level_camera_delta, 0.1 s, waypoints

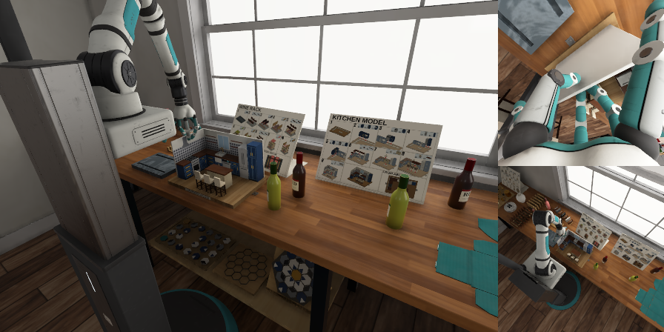R -311 425 1193, 6 99 -8, 81 -9 -58, 14, tips 0 -15 147, 109 -35 133, 9 12 146, -9 12 147, -109 -35 133. Base. Camera 614, -3 45 89, 100 6 0

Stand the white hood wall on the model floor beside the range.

R500491501499500499501t500500500i503499498m499500500r501500500l497499497 B500500500
